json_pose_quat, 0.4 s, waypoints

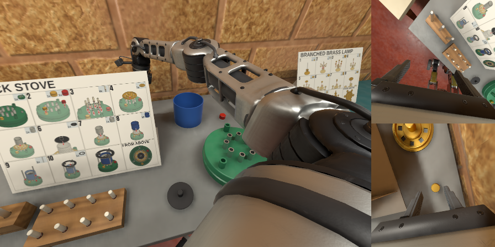R 640 -317 87, 15 20 -97, 81 -59 0, 53. L 394 208 274, 0 0 -100, 0 -100 0, 110. Base. Head -46 41. Camera 99 -60 419, 52 -54 -66, -72 -70 0
{"right": {"position": [0.640, -0.317, 0.087], "rotation": [0.055, -0.883, -0.451, -0.113], "gripper": 0.053}, "left": {"position": [0.394, 0.208, 0.274], "rotation": [0.001, 1.000, 0.000, -0.001], "gripper": 0.110}, "base": [0.000, 0.000, 0.000], "head": [-0.800, 0.719]}

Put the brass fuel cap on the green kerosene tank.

{"right": {"position": [0.643, -0.318, 0.021]}, "head": [-0.799, 0.719]}
